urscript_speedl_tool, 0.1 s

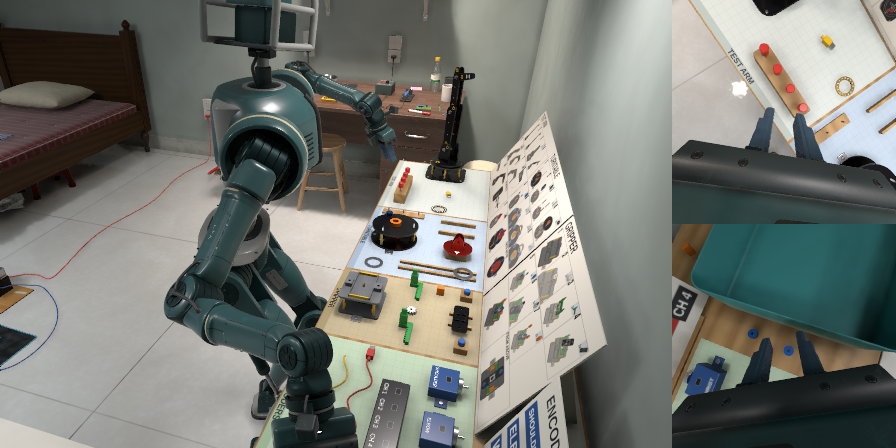R -9 662 393, 13 82 -56, -97 -2 -24, 33. L 193 612 1566, 38 90 19, 46 -1 -89, 27. Base. Camera 1547, 1 49 87, 100 -2 0

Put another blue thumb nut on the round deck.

speedl(in_tool([-0.027, -0.004, 0.037, 0.00, 0.00, 0.00]), a=5) # right
rq_move(179) # right
speedl(in_tool([0.000, 0.000, 0.000, 0.00, 0.00, 0.00]), a=5) # left
rq_move(193) # left
set_base([0.000, 0.000, 0.00])
